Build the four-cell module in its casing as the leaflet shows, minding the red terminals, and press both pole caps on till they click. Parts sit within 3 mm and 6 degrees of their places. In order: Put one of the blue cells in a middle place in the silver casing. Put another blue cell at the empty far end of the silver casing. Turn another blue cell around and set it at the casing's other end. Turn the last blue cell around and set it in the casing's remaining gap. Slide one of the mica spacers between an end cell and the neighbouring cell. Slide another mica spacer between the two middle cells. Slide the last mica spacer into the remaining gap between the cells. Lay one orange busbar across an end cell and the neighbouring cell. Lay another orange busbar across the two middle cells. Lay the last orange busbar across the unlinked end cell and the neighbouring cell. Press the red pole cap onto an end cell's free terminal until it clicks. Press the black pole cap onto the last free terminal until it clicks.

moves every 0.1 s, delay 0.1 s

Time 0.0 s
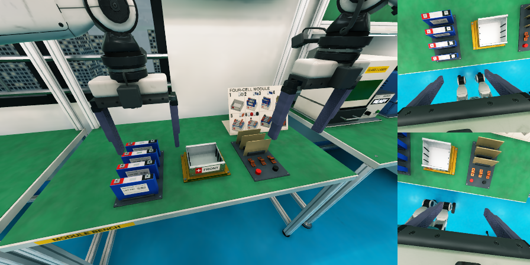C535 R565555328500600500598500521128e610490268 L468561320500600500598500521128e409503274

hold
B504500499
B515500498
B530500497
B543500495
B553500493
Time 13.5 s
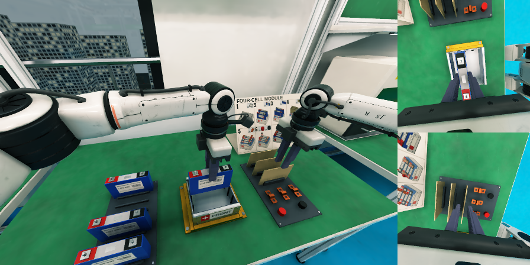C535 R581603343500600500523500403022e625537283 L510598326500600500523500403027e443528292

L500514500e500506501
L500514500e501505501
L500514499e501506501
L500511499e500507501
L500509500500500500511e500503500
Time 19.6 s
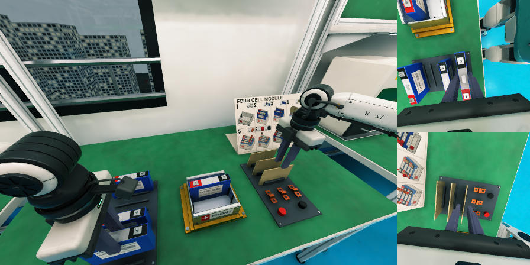C535 R581603343500600500523500403022e625537283 L453599283500600499523499403026e380527260

L544482520e539485534
L544482520e540486530
L545484520e542489527
L546487520e543492524
L546492521e544496522
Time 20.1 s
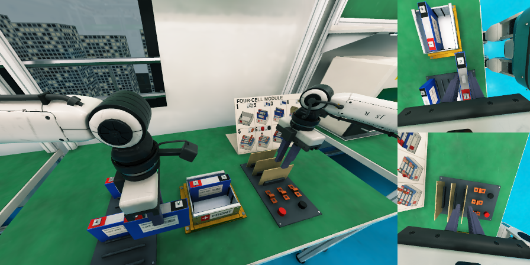C535 R581603343500600500523500403022e625537283 L478591294500600499523499403026e402519278

L546495521e545498519
L547497521e546499516
L546497521e546499512
L542497519
L536497517
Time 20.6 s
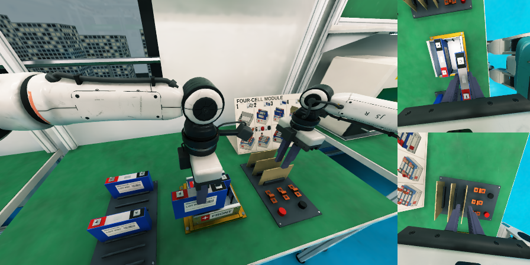C535 R580603343500600500523500403022e625537283 L503590305500600499523499403026e427519288

L527497513
L518497509
L508497505501500500500
L502497502
hold
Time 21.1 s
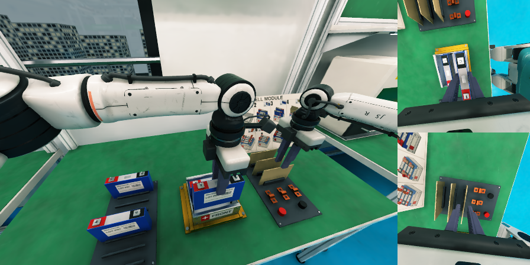C535 R580603343500600500523500403022e625537283 L514590310500600500523500403026e442520290

hold
L499503501
L498510501
L498514500
L499514499
L500515499e499505501
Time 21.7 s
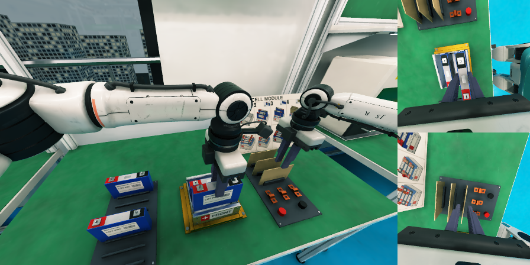C535 R581603343500600500523500403022e625537283 L513594311500600500523500403026e441523291

L500515500e499505501
L499516500501500500500e500507502
L500515500e501508502
L500515500e500506501
L500514500e502506501
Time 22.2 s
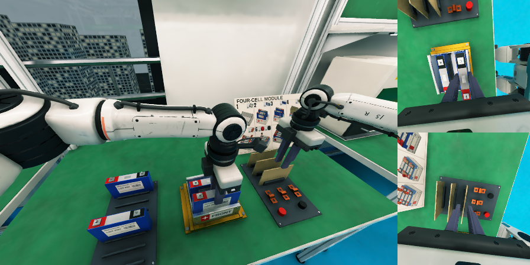C535 R581603343500600500523500403022e625537283 L513604311500600501523500403027e441527292

L500511500e501506501
L500510500500500500511e501505501
Le500500500
hold
hold
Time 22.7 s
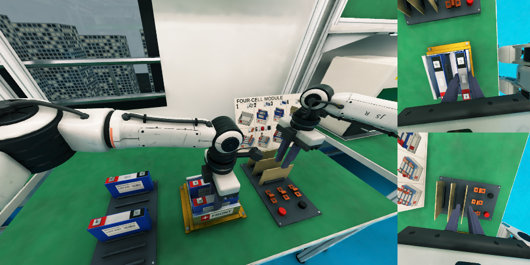C535 R581603343500600500523500403022e625537283 L513610311500600500523500403035e441530293

hold
hold
L500490500
L499479500
L496470501
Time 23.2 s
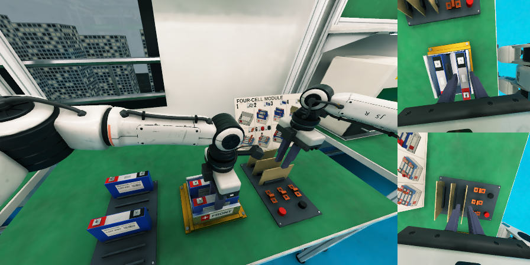C535 R581603343500600500523500403022e625537283 L513607311501600501523501403037e441529292

L490469502
L475478506
L460490510500500500503e465494495
L452499512e459497493
L450502513
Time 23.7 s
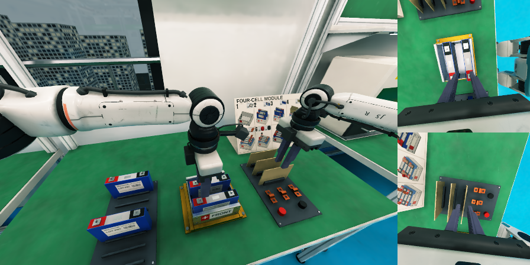C535 R581603343500600500523500403022e625537283 L500596314501600501523501403037e431523290

L450503513499500501500
L451504512
L451503513
L450503513e467503485
L450503512e470501484
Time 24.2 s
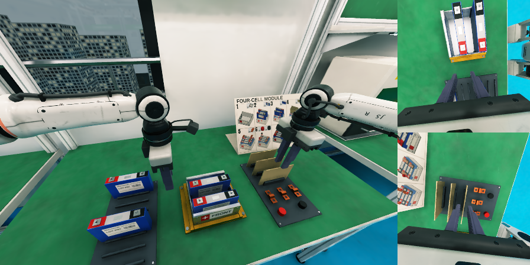C535 R581603343500600500523500403022e625537283 L473598321501600500523500403040e410526284

L451503513500500500503e472504484
L451502513e475504484
L451503512
L455502511500500501500
L461502510
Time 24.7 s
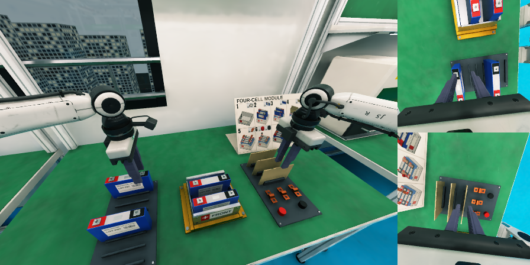C535 R581603343500600500523500403022e625537283 L446599328501600500523500403043e394527275

L471502508
L480501506
L490500503
hold
L500500500
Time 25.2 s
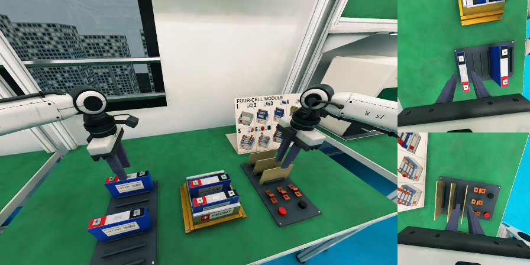C535 R581602343500600500523500403022e625537283 L434600331500600500523500403043e389530271

hold
L500501500
L501508500
L501516500500499501500e501504502
L500518500e501504502
L500516500
L500510500
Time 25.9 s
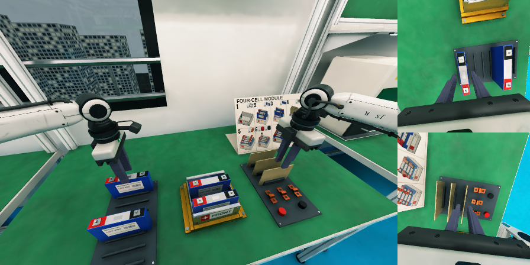C535 R580603343500600500523500403022e625537283 L434605331499600500524500403043e389531272

L499505500500500500460
L500502500500500500460
L500500500500500500460
L501500500
L501500500500500500460
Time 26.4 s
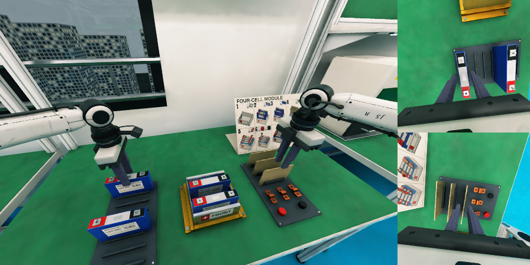C535 R581603343500600500523500403022e625537283 L434608331499600500524500403040e389533272

hold
hold
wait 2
L501489500
L502478500500498500500
L508467501501490500500
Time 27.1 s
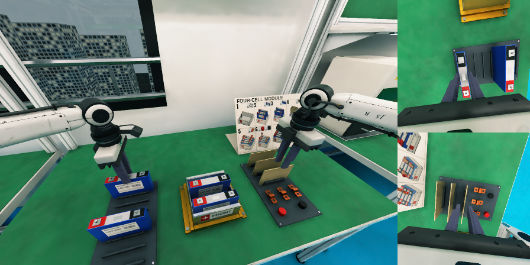C535 R581603343500600500523500403022e625537282 L435606331499600499524500403027e389532272

L517463501501480500500
L524469501500472500500e514481507
L527478502500468500500e517483509
L528483501501466500500e517486509
L529483501501465500500e517487508
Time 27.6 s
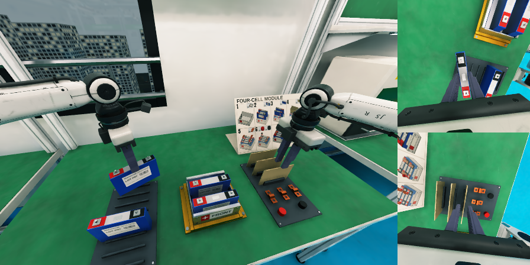C535 R581603343500600500523500403022e625537283 L445592332499600499565500424026e395524275

L529482501500465499500e519488509
L528482501500466500500e520487508
L528483501501466500500e520487507
L529483501501465500500e521488507
L528483501500465500500e522487506
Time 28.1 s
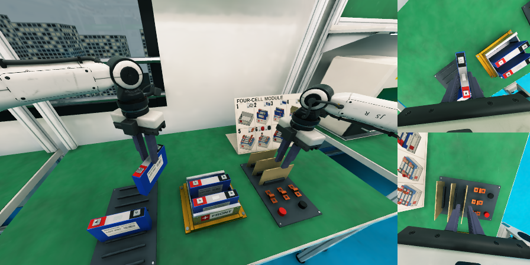C535 R581603343500600500523500403022e625537283 L461584332499600500598501480026e406518280

L528483500500466499500e523486505
L528483501501466500500e524486504
L529483501501465500500e525488504
L529486501500465500500e526489503
L528490501500465500500e526490502
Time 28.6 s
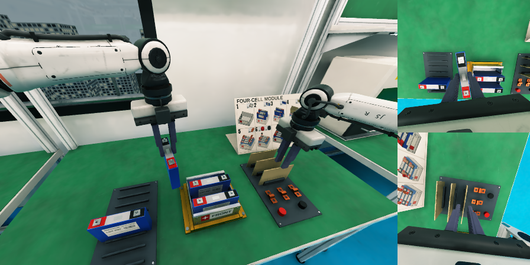C535 R581603343500600500523500403022e625537283 L477577333500600500590500544026e419511283

L528494501501466500500e525492502
L528497500501466500500e525494502
L528497500500465499500e526495502
L529497501501465499500e527495501
L529498501501466500500e528497500
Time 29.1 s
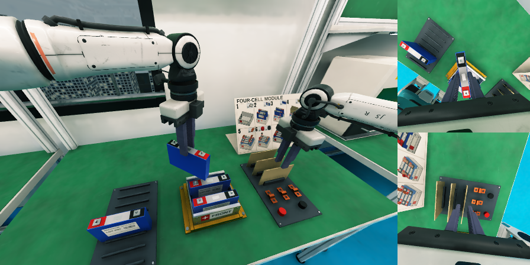C535 R581603343500600500523500403022e625537283 L492575333500600499543501590026e434508284

L528498500500466500500e529498500
L525497501500468500500e526499499
L522497501501472500500e523500499
L517498500501479500500e518500498
L511498500500486500500e512500498
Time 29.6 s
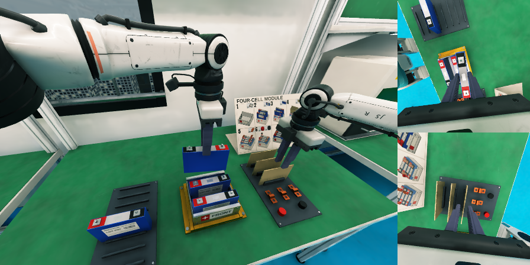C535 R581603343500600500523500403022e625537283 L506576334500600500486500599026e449507285

L505497500500493500500e506500499
Le501499499
hold
hold
L498505500500500499500
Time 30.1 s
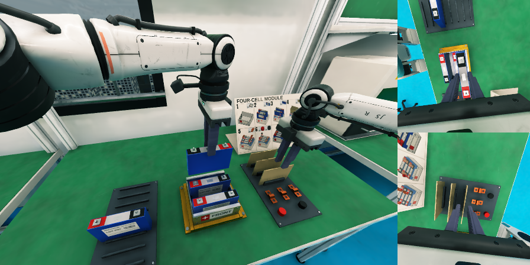C535 R581603343500600500523500403022e625537283 L508576334500600500477500597026e452507284

L497513500
L498517499500500499500
L500517499
L500517499
L500518500e501506503
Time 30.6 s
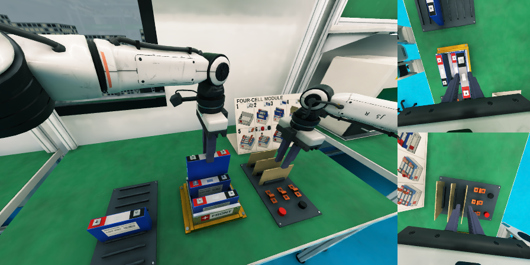C535 R581603343500600500523500403022e625537283 L508585334501600500477500597026e449510286

L500517500e501505502
L500517499e500506503
L500517499e500507503
L500517500e500508503
L500518499e501508503
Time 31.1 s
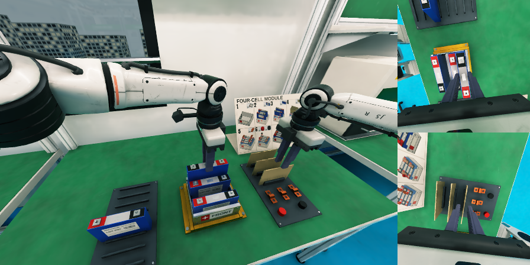C535 R581603343500600500523500403022e625537283 L508596334501600500477500597027e449514288

L499516499
L500512500
L500510500500500500511
L500505500
hold
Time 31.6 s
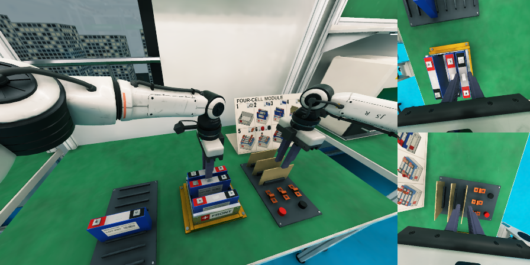C535 R581603343500600500523500403022e625537283 L508604334501600500477500597026e449519289

hold
hold
hold
hold
hold
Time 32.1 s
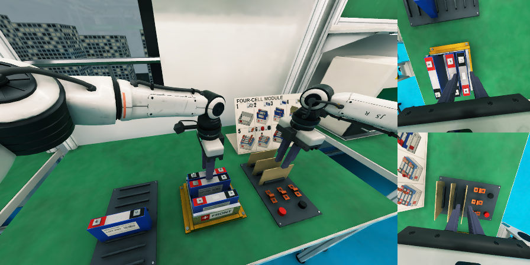C535 R581603343500600500523500403022e625537283 L508604334501600500477500597037e449518289

L500499499
L499491499
L496482498
L485480492
L472485484e469477492
L462493479
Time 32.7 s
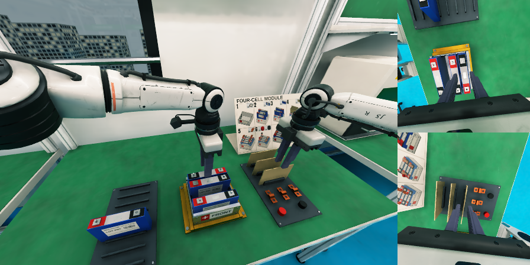C535 R580603343500600500523500403022e625537283 L505598332501600500477500597037e445514288

L458499477500500501503
L457502476
L457503475
L457504476e460491482
L457503476e462492480
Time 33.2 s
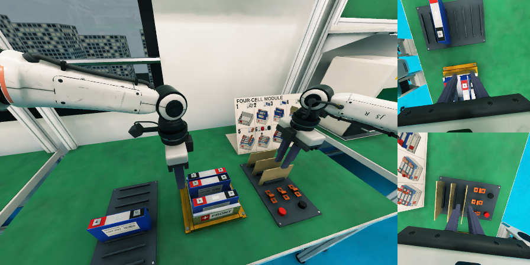C535 R581603343500600500523500403022e625537283 L482597320501600501477499597040e422506281

L457503475e463494478
L458503476e463496476
L457503476e464499474
L457503476499500501503e465501472
L461503478
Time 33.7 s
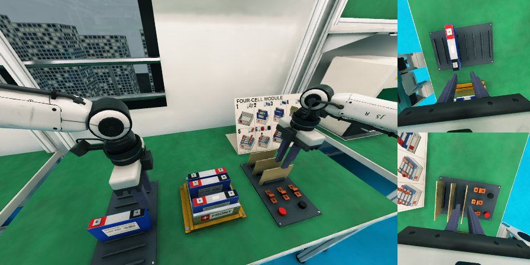C535 R581603343500600500523500403022e625537283 L459599306501600501477499597040e400503268

L467502481
L475501486
L483501491499500501500
L492501496
hold
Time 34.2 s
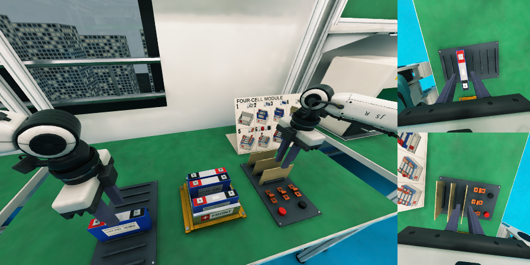C535 R581603343500600500523500403022e625537283 L443600297500600501477500597043e387505255

L500500500
hold
L500501500
L500508500
L499515500
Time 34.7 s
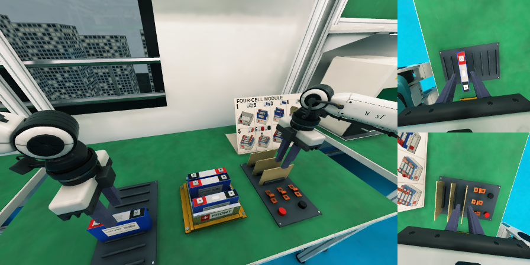C535 R581603343500600500523500403022e625537283 L442600297500600500477500597043e386505255

L499517500
L500516500
L501510500
L501505500500500500460
L500502500500500500460e502497501
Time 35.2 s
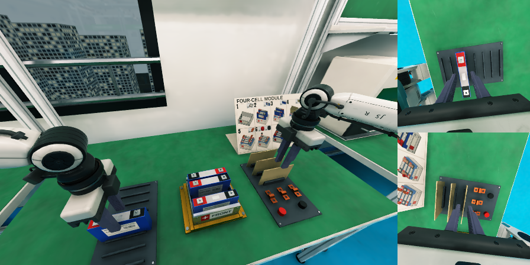C535 R581603343500600500523500403022e625537283 L442608297500600500477500597043e387508258

L499500500500500500460
hold
hold
L500500500500500500473
hold
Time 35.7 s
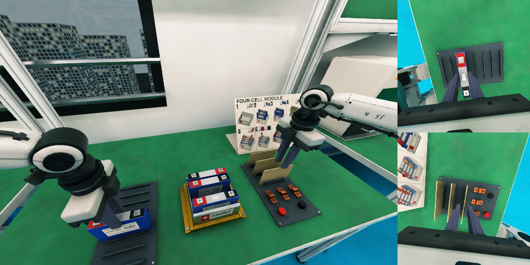C535 R581603343500600500523500403022e625537283 L442608297500600500477500597026e387508258

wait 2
L500489500
L502478500500502500500
L509469504501511500500
L516465505501520500500
L522470507500528500500
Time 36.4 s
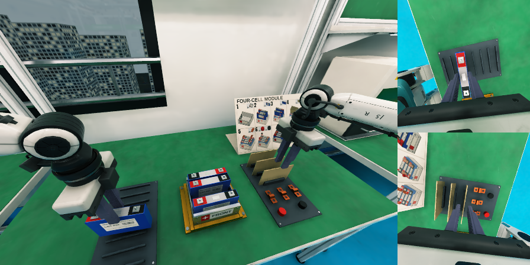C535 R581603343500600500523500403022e625537283 L445599298500600500488500599026e387505257

L526478509500532500500
L527484509500534500500e517496516
L527484508501535499500e517497514
L527483508501535499500e517498514
L527483508500534500500e518499515
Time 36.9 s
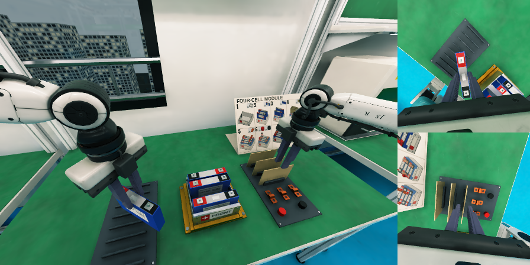C535 R581603343500600500523500403022e625537283 L458589302500600500549500587026e395503264

L527483508500534500500e518501515
L527483508501534500500e518501514
L527483508501534499500e519501514
L526483508500535499500e520501514
L526483508500535500500e521502514
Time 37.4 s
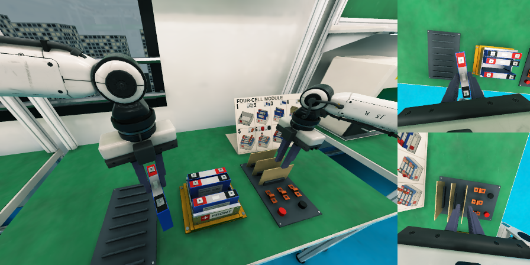C535 R581603343500600500523500403022e625537283 L473581307500600500592500539026e406503272

L527484508500534500500e522503513
L527487508501534500500e522504512
L527491508501535499500e522505512
L526494508500535499500e523506512
L526497508500534500500e524508512
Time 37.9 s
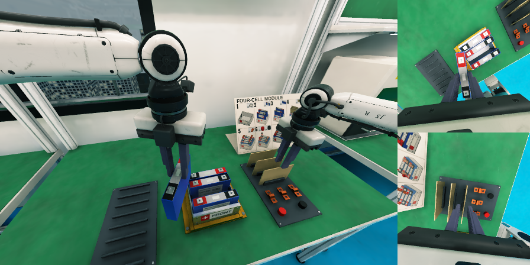C535 R581603343500600500523500403022e625537283 L488575311500600500597500474026e418506280

L526498508501534500500e525508511
L527498508501535500500e525508510
L527497508500535500500e526508509
L527498508500534499500e526507507
L524498507500531499500
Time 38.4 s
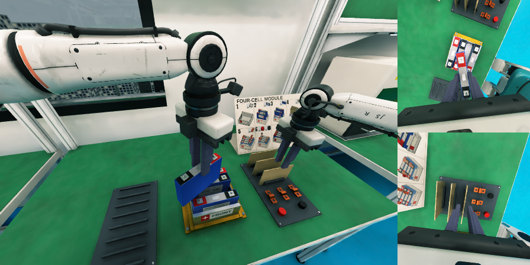C535 R581603343500600500523500403022e625537283 L502575315500600499560500420026e432511286

L521498506501528500500
L516497504501521500500
L511497503500514500500
L505498501500507500500
hold
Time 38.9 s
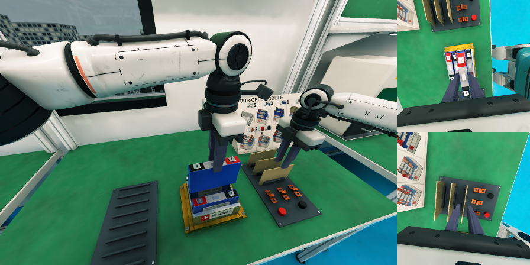C535 R580603343500600500523500403022e625537283 L512575318500600500523500403026e443514288

hold
hold
L500505501
L500513501
L500518500
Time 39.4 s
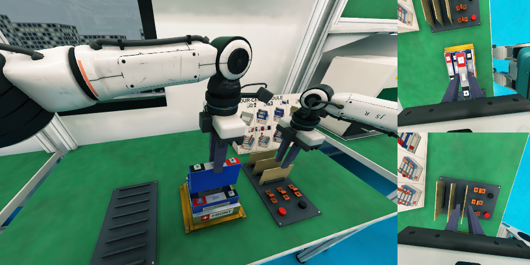C535 R580603343500600500523500403022e625537283 L512578319500600500523500403026e443515288

L499517500e497507502
L500517500500500499500e497506502
L500517500e497506502
L500518499e499508503
L500518499e500509503
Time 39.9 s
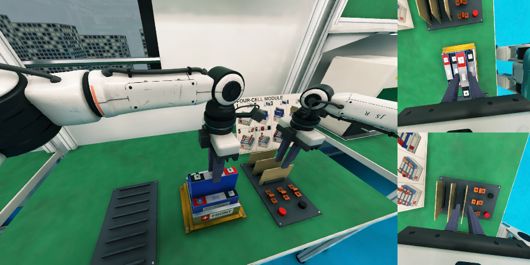C535 R581603343500600500523500403022e625537283 L512589319501600500523500403026e442520290

L500517499e500508502
L500517499e501508502
L499518500e500508502
L500516500
L500512500
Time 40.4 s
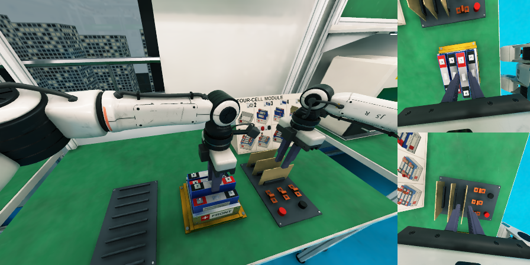C535 R581603343500600500523500403022e625537283 L511600319501600500523500403026e441525291

L500510500500500500511
L500505500
hold
hold
hold
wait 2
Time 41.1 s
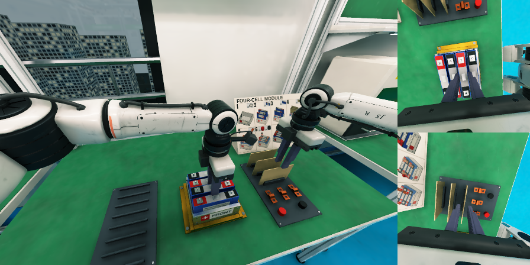C535 R581603343500600500523500403022e625537283 L512605319501600500523500403026e441528292

hold
hold
hold
hold
hold
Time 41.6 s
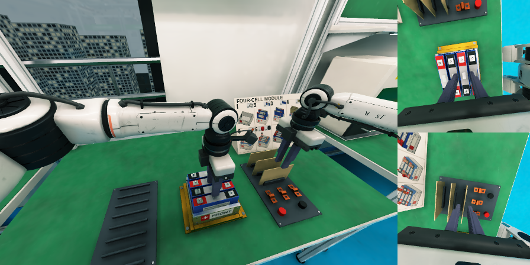C535 R581603343500600500523500403022e625537283 L512604319501600500523500403038e441528292

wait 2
R501506500 L499489499
R501512499 L495479498
R501513499500501500500 L480478495
R500511499 L465484491e465486494
R499507500 L454490489
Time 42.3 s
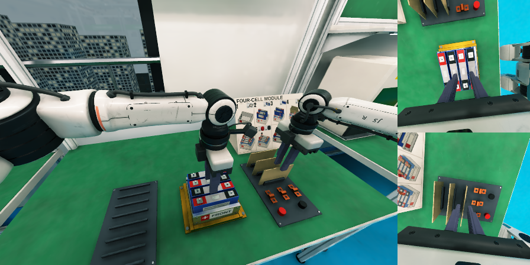C535 R581607343500600500523500403022e625538283 L507597318501600500523500403038e437524291

R499504500500500500478 L450496487
L449499487
L449499487499500501500e453497481
L449499487e456497478
R501499500 L449499487e456500475
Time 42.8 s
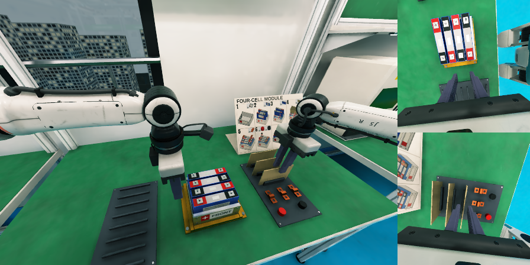C535 R581609343500600500523500403014e625539283 L481595311501600501523500403038e411521284

L448499487
L449499487
R500500500 L454499488
L459499489
L469499492e480501477
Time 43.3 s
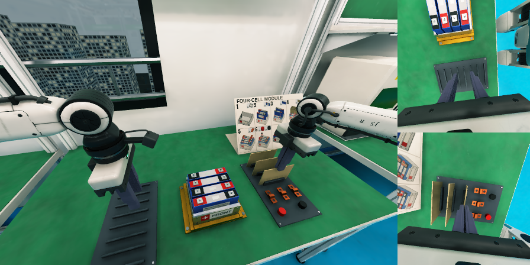C535 R581609343500600500523500403002e625539283 L454594304501600500523500403038e387524268

L479499495
L490499497
L497500499
hold
hold
